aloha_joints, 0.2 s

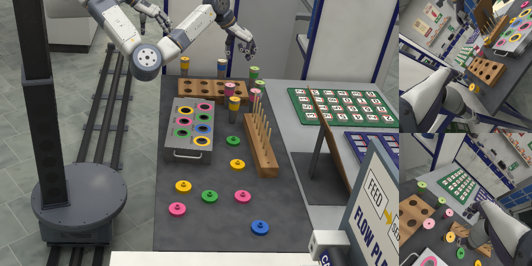R joints 34 43 -21 104 33 -87 33, 594 -329 269, 0 0 -100, 99 -16 0, 55, tips 15 12 124, 24 82 125, 6 82 125, -10 40 66, -22 39 60. L joints 23 31 -63 142 0 -85 36, 369 25 229, 28 -1 -96, -78 58 -23, 96, tips 15 12 123, 21 -106 124, 4 -106 125, -13 -107 122, -28 -104 102. Torso joints 850. Base. Camera -42 -1690 953, 29 77 -57, 95 -30 7
[0.397, 0.545, -1.095, 2.480, -0.008, -1.479, 0.621, 1.00, 0.015, 0.012, 0.123, 0.021, -0.106, 0.124, 0.004, -0.106, 0.125, -0.013, -0.107, 0.122, -0.028, -0.104, 0.102, 0.589, 0.750, -0.373, 1.820, 0.582, -1.511, 0.574, 0.58, 0.015, 0.012, 0.124, 0.024, 0.082, 0.125, 0.006, 0.082, 0.125, -0.010, 0.040, 0.066, -0.022, 0.039, 0.060, 0.850, 0.000, 0.000, 0.000]

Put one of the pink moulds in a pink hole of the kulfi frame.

[0.397, 0.545, -1.095, 2.480, -0.009, -1.479, 0.622, 1.00, 0.015, 0.012, 0.123, 0.021, -0.106, 0.124, 0.004, -0.106, 0.125, -0.013, -0.107, 0.122, -0.028, -0.104, 0.102, 0.529, 0.699, -0.425, 1.770, 0.553, -1.371, 0.513, 0.58, 0.015, 0.011, 0.124, 0.024, 0.082, 0.125, 0.006, 0.082, 0.125, -0.010, 0.040, 0.066, -0.021, 0.039, 0.059, 0.850, 0.000, 0.000, 0.000]
